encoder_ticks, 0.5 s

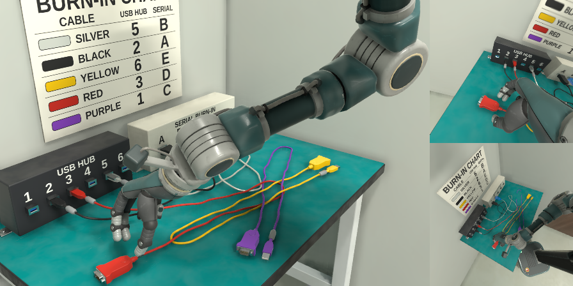R joints -24 30 -16 108 -19 -55 99, 367 -259 59, 26 20 -95, 60 -80 0, 40, tips 15 20 124, 23 75 125, 6 74 126, -10 40 66, -21 39 59. Torso joints 915. Base. Camera 260 335 486, -5 -92 -40, -100 5 0
1776,2392,1871,3275,1831,1423,3179,40,15,20,124,23,75,125,6,74,126,-10,40,66,-21,39,59,915,0,0,2048

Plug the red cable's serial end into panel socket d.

1841,2367,1851,3177,1828,1469,3165,35,15,21,124,23,72,125,6,73,125,-10,40,66,-21,39,59,915,0,0,2048
